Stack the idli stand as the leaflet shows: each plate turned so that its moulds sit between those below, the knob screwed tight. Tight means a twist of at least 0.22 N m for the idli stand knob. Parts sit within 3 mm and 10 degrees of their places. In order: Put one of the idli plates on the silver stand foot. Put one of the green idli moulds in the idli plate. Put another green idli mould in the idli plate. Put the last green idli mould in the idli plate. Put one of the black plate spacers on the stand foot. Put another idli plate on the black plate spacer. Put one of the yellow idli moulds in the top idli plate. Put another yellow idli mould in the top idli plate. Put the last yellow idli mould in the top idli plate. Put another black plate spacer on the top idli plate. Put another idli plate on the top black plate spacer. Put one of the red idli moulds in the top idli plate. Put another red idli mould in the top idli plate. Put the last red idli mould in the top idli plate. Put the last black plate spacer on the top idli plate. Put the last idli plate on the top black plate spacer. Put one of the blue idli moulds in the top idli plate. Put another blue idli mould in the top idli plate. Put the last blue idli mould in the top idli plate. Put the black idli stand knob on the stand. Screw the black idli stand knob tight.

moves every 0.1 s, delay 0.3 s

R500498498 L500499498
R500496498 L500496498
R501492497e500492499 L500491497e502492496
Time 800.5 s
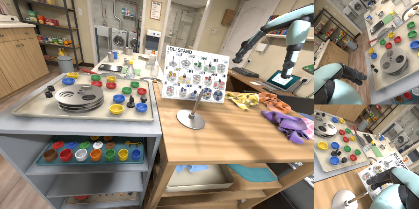C533 R553505317500600500454500589081t513490603i518589604m503589605e609500253 L438498287500600500546500411080t513510603i518411604m503410605e405490217 E471515

R501486496501500500500e502484496 L501486496501500500500e503484492
R501481495e503478496 L502480495e504478491
R501478495e502474497 L501477495e505476493
R500474497e500471497 L500474497e506475494
R499473499e499470498 L499473499e507475495
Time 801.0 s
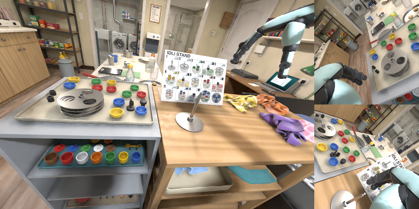C532 R552505319500600500454499589081t513490603i518589604m503589605e608502254 L437499288500600501546501411080t513510603i518411604m503410605e405491217 E471515

R499476500501500501500e501473498 L499477500e505477495
R500479499e503475498 L500480499501500501500e504478495
R500480498e502475499 L500480498e504479496
R500479498e500474499 L500478498e504479497
R500479499e501475499 L499479499e504479497
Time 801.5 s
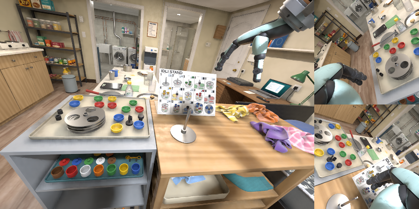C528 R547508327499600501453499588081t513490603i518589604m503589605e604503261 L432502296500600501547501412080t513510603i518411604m503410605e404493221 E471515

R500479499e500475499 L499480499e504479497
R499480499500500500500e500475499 L499481499e504480497
R499479499e500475499 L499480499e504480498
R499478499e499475499 L499479499e504479498
R500478499e499475498 L499478499e505479498
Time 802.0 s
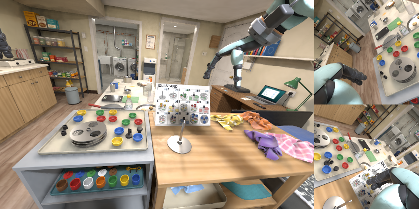C525 R543512335499600501453499588081t513490603i518589604m503589605e600503268 L428505303499600501548502412080t513510603i518411604m503410605e403495225 E471515

R500479499e499476498 L499479499500500499500e504480499
R499480499e499476499 L500480499e504481499
R499480499e499477499 L499481499e503481499
R499480499500500500500e499477499 L499480499e504481499
R499480499e498477499 L499480499e504481500
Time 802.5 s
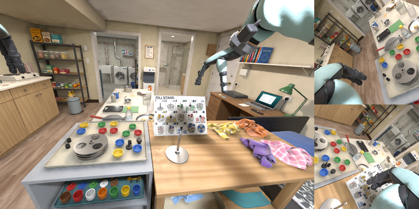C522 R539515343500600501452499588081t513490603i518589604m503589605e596503274 L424508310500600501548501412080t513510603i518411604m503410605e402497230 E471515

R500480499e498477499 L499481499e503482500
R499480499e499478500 L499482500500500500500e503482500
R499482500500500500500e499478500 L499483500e503482500
R499486500e501480500 L499486499e500484500
R499490499e501486501 L499490499e499489500
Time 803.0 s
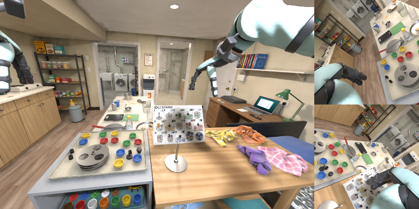C520 R535517348500600500452500588081t513490603i518589604m503589605e593503278 L420510316500600501548501412080t513510603i518411604m503410605e401499234 E471515

R499495499e500494502 Le500495501
R499498499500500500500 L499499499
hold
hold
L500497498500500500500
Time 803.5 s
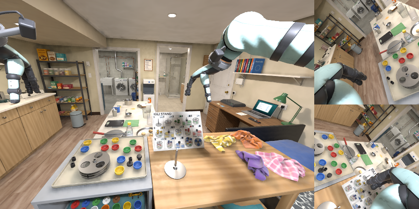C518 R533520352500600500452500588081t513490603i518589604m503589605e591502282 L418514319500600501548501412080t513510603i518411604m503410605e400500237 E471515

hold
B502501496
B507502487
B513504475
B518506465
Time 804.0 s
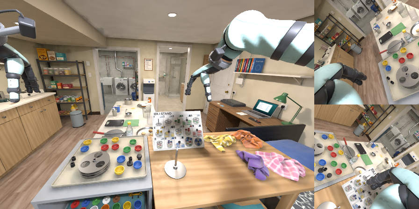C518 R533520352500600500452500588081t513490603i518589604m503589605e591502281 L418514319500600500548500412080t513510603i518411604m503410605e400500237 E471515

B523508455
B528509446
B532509439
B535510433
B537511427
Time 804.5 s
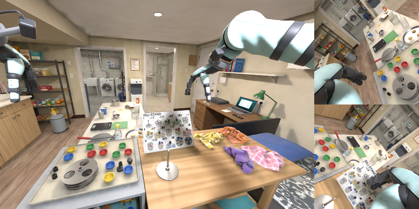C518 R533520352500600500452500588081t513490603i518589604m503589605e591502283 L418514320500600500548501412080t513510603i518411604m503410605e400500234 E471515

B539511424
B540511423
B540511423
B539511425
B537511429
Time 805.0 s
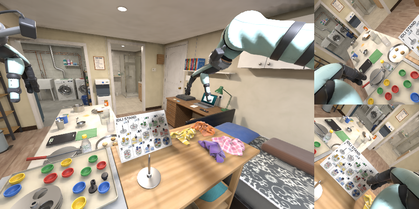C518 R533520352500600500452500588081t513490603i518589604m503589605e591502283 L418514320500600500548500412080t513510603i518411604m503410605e401500233 E471515

B534510434
B531509440
L502497497500500500500 B527508448
B522507457
B517506467
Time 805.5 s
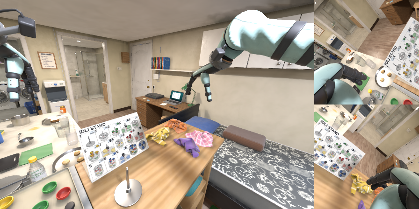C518 R533520352500600500452500588081t513490603i518589604m503589605e592502282 L418514319500600500548500412080t513510603i518411604m503410605e402500233 E471515

B511504478
B506502489
hold
hold
hold
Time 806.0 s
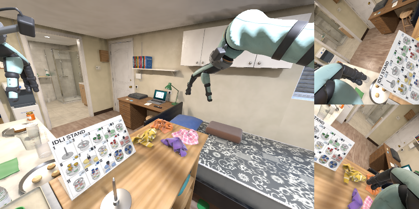C518 R533520352500600500452500588081t513490603i518589604m503589605e592503280 L418514319500600500548500412080t513510603i518411604m503410605e401500235 E471515

hold
hold
E503502
E520512
E549529
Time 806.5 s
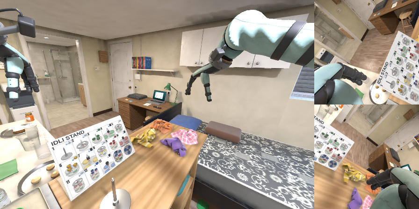C518 R533520352500600500452500588081t513490603i518589604m503589605e591502281 L418513319500600500548500412080t513510603i518411604m503410605e400500237 E471515

E583549
E610565
E626574
E627575
E612566
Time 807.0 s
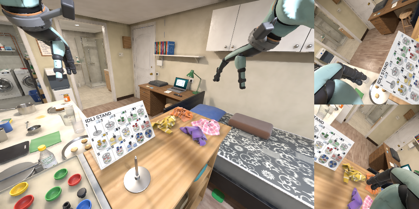C527 R561517341500600500474500596081t513490603i518589604m503589605e601499259 L442510336500600500526500404080t513510603i518411604m503410605e405497260 E485523

E583549
hold
hold
hold
hold
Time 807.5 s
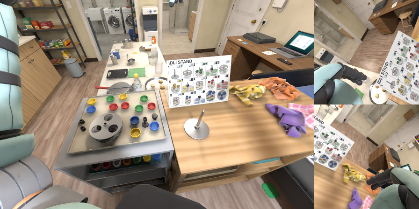C547 R613510290500600500533500595081t513490603i518589604m503589605e600492199 L512503352500600500468500405080t513510603i518411604m503410605e439490310 E519543

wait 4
Li499500500m500508500
Li497500500m500529494
Li496500500m501547476
Li496500500m502543464
Lm502525466
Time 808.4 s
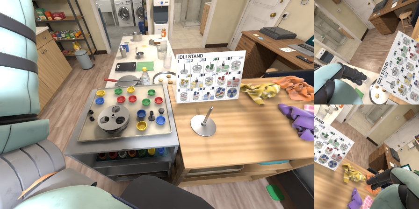C548 R616509285500600500537500593081t513490603i518589604m503589605e599492195 L517503352500600500464500407080t513510603i518411604m503412605e442489313 E522545

hold
Lm500502492
Lm500501495
L500502499t500497501i500504501
L506512498500502499500t500491501i500510501
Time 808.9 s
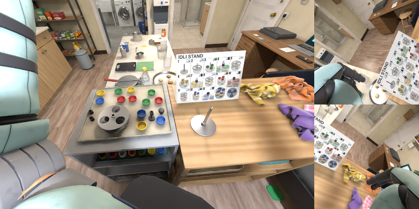C548 R616509285500600500537500593081t513490603i518589604m503589605e599492195 L517503352500600500464500407060t513511603i513412604m505462568e442489313 E522545

L512525498499505498500t500489501i500512501
L514538498498509496500t500488500i500509499
L513547499497512495500t500489500i500508499
L511551499497513495500t500488500i500510500
L511551499497513494500t500497500i500502500
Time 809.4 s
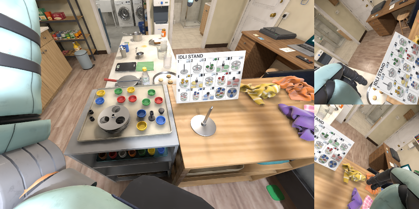C548 R616509285500600500537500593081t513490603i518589604m503589605e599492195 L520509352501600500460500408048t513503605i513422606m505463563e442492316 E522545

L510550499496512494500t501486499i501513499m500500498
L510551498496512495500t500499500i500503500m501500500
L511552498496513495500t500497500i500504500m501500500
L511552499496513495500t500496500i500505500m500500501
L510551499496512496500t501481497i502519496m500500498
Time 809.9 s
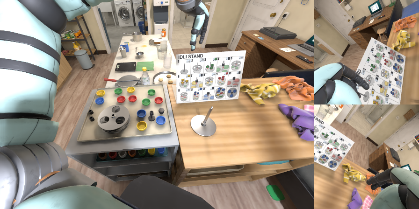C548 R616509285500600500537500593081t513490603i518589604m503589605e599492195 L528537351510599493440500420030t513490605i513432605m505463562e437508326 E522545

L510551499496512496500t500498500i500499500m499500500
L511551499495513495500
L512551499495513496500i498489502m500500501
L512550499495512497500
L513546499496511497500
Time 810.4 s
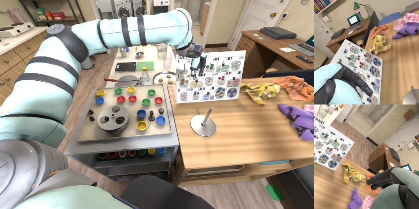C548 R616509285500600500537500593081t513490603i518589604m503589605e599492195 L535567351514597482423500437008t514476603i514448604m505463561e437529333 E522545

L513536499497509497500
L511523498497506498500
L505510498
hold
hold
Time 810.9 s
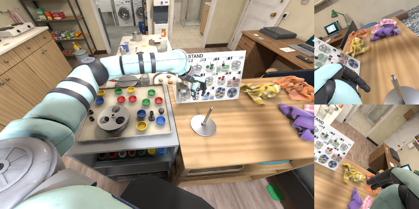C548 R616509285500600500537500593081t513490603i518589604m503589605e599492194 L543593350514594470411500455022t513485604i513437606m505463562e444551335 E522545

hold
hold
hold
L499498499
L499497499
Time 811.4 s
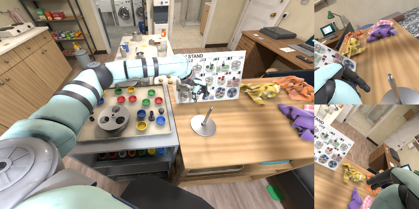C548 R616509285500600500537500593081t513490603i518589604m503589605e599492195 L544596350514594469410500457022t513485604i513437606m505463562e445553335 E522545

hold
hold
L485497500
L470497500e473494500
L458499500500499499500e460496497
L450501501500498499500
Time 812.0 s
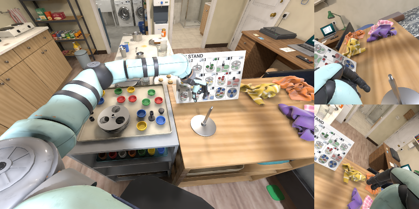C548 R616509285500600500537500593081t513490603i518589604m503589605e599492195 L544595350514594469410500457022t513485604i513437606m505463562e445553335 E522545

L447503501500498500500
L447506501
L448508501499498501500
L448510501499498501500
L449510501500498500500
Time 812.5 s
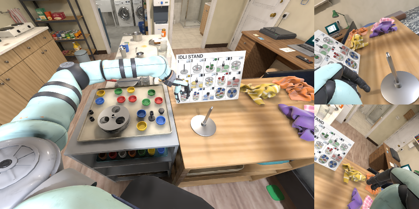C548 R616509285500600500537500593081t513490603i518589604m503589605e599492195 L522596350516594470411501455022t513485604i513437606m505463562e424552332 E522545

L449511500500498500500
L448512500499498500500
L449513501499498500500
L450513501500498500500
L450513501500498501500
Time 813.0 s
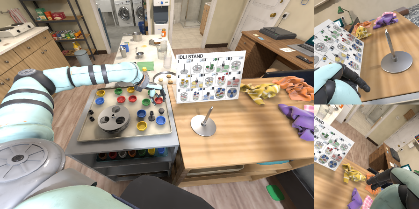C548 R616509285500600500537500593081t513490603i518589604m503589605e599492195 L494602351517594471413501451022t513485604i513437606m505463562e400551321 E522545

L449513501500498501500
L450513501500498500500
L450513501500498500500e485489481
L450512501499498501500
L450511501499498501500
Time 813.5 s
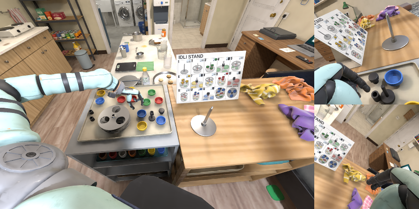C548 R616509285500600500537500593081t513490603i518589604m503589605e599492195 L466610352519594472415501447022t513485604i513437606m505463562e385548307 E522545

L452510500500498500500
L460507500
L471503500500499501500
L485500499
L496499499
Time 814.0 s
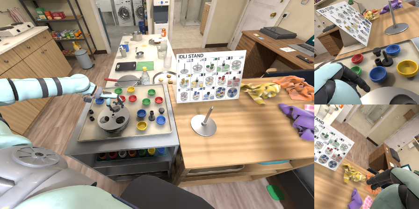C548 R616509285500600500537500593081t513490603i518589604m503589605e599492195 L438617353520594472417501444022t513485604i513437606m505463562e378543297 E522545

hold
hold
hold
hold
L501498498
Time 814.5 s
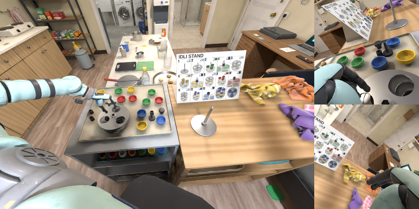C548 R616509285500600500537500593081t513490603i518589604m503589605e599492195 L430618353520594472418500443022t513485604i513437606m505463562e378542296 E522545

hold
hold
hold
L502507495
L504516491t500497500i500503500
L503517492t500495499i501506499
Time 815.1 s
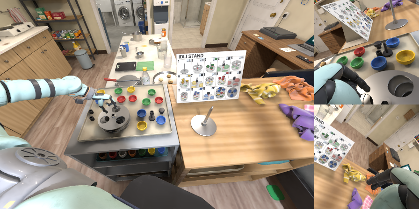C548 R616509285500600500537500593081t513490603i518589604m503589605e599492195 L431618353520594472418500443022t513485604i513437606m505463562e378542296 E522545

L502513494t500498500i500503500
L501507496t500496500i500506500
L501502498t500497500
Li500505500
Lt499496500i500506500
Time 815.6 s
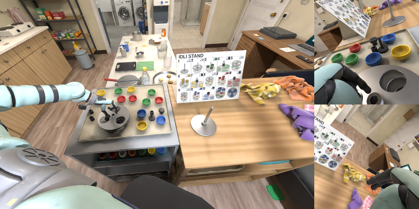C548 R616509285500600500537500593081t513490603i518589604m503589605e599492195 L432625350520594472418500443017t513481604i513441605m505463562e377545296 E522545

Lt499496500i500507499
hold
Lt500499500i500503499
Lt500493499i501509498m500500499
Lt501487496i503515495m500500497
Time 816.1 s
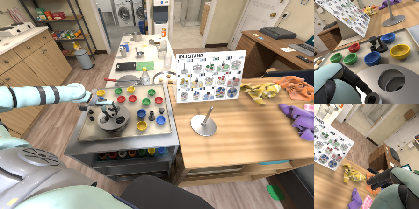C548 R616509285500600500537500593081t513490603i518589604m503589605e599492195 L432626350520594472418500443011t513478604i513446606m505463562e377546296 E522545

Lt501482494i503519493
L500498498m500500497
L502488498t501483495i503519493m500500497
L507475498t501485496i503516495
L521469497t501491498i502511497m500500497
L536470496t501488497i502512496
L544473496500499500500t502486496i502514495m500500497
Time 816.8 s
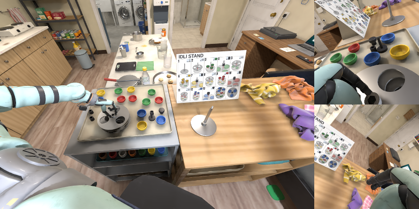C548 R616509285500600500537500593081t513490603i518589604m503589605e599492195 L432624350520594472418500443008t513477604i513448605m506463558e377544296 E522545

L548476496t501484495i502516494
L548478496500499499500t502482495i503517494m500500498
L548478496t502482494i503518493m500499498
L548479495500499499500
L548480494
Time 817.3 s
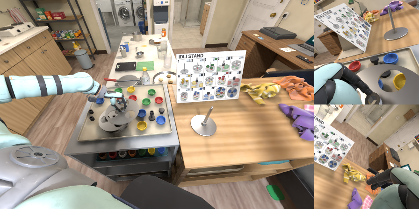C548 R616509285500600500537500593081t513490603i518589604m503589605e599492195 L451610349519594472418500442009t513477604i513448606m506463554e379540299 E522545

L549481494500499500500
L549482495500498500500
L549483495
L549483495
L549484495500499499500
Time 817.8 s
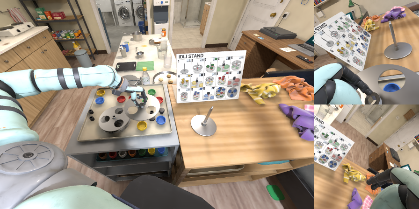C548 R616509285500600500537500593081t513490603i518589604m503589605e599492195 L478599347520594472419500441009t513477604i513448606m506462553e388545310 E522545

L549485495500498499500
L549487495
L550489495501499500500
L550491495501499500500
L550493496
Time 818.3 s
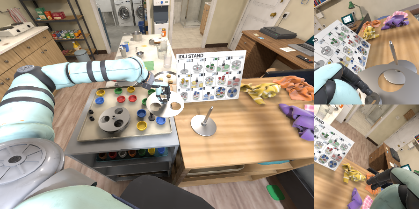C548 R616509285500600500537500593081t513490603i518589604m503589605e599492195 L506592345521594472421500439009t513477604i513448606m506462553e406549325 E522545

L550497496500498499500
L550500495
L549506495
L546510496501499499500
L535512496501498499500
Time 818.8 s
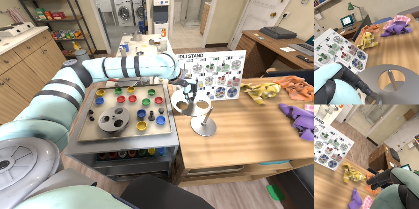C548 R616509285500600500537500593081t513490603i518589604m503589605e598492195 L534588343521594473422500438009t513477604i513448606m506462553e433550334 E522545

L523511497
L511506499
L501502500
hold
hold
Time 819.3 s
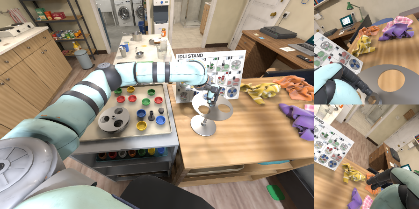C548 R615509285500600500537500593081t513490603i518589604m503589605e598492195 L557594341522594474423500436009t513477604i513448606m506462553e454554334 E522545

hold
L499498499
L499499500
L499501501501501500500
L499503501
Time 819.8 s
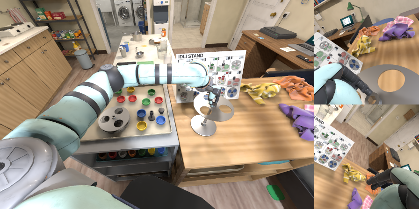C548 R615509285500600500537500593081t513490603i518589604m503589605e599492195 L558594341522594474423501436009t513477604i513448606m506462553e455555334 E522545

L499503500501501500500
L499503500t503482494
L499504500
L499504499
L498504499
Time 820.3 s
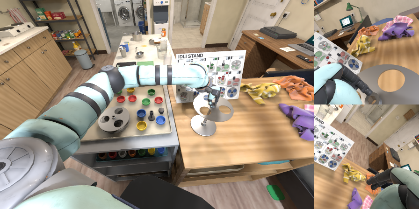C548 R615509285500600500537500593081t513490603i518589604m503589605e598492195 L558596341522594475422501437009t513477604i513448606m506462553e456556334 E522545

L498504499
L498503499
L499503499
L499503499
hold
